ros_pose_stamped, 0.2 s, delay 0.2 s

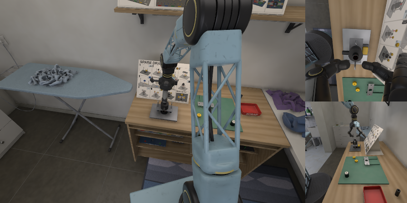R 688 -71 955, 0 0 -100, 91 -41 0, 30, tips 0 -28 158, 30 121 160, 0 25 160, -30 122 159. Camera 19 184 1638, 68 -17 -71, -24 -97 0
pose: {position: {x: 0.6878, y: -0.0705, z: 0.9548}, orientation: {x: -0.840, y: -0.543, z: 0.000, w: 0.001}}
gripper: {position: 0.0301}
thumb: {thumb_x: 0.0000, thumb_y: -0.0279, thumb_z: 0.1580}
index: {index_x: 0.0303, index_y: 0.1214, index_z: 0.1599}
middle: {middle_x: 0.0000, middle_y: 0.0254, middle_z: 0.1598}
ring: {ring_x: -0.0303, ring_y: 0.1221, ring_z: 0.1593}

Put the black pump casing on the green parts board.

pose: {position: {x: 0.6881, y: -0.0704, z: 0.9333}, orientation: {x: -0.839, y: -0.545, z: 0.000, w: 0.002}}
gripper: {position: 0.0299}
thumb: {thumb_x: 0.0000, thumb_y: -0.0274, thumb_z: 0.1575}
index: {index_x: 0.0303, index_y: 0.1257, index_z: 0.1557}
middle: {middle_x: 0.0000, middle_y: 0.0252, middle_z: 0.1599}
ring: {ring_x: -0.0303, ring_y: 0.1254, ring_z: 0.1561}
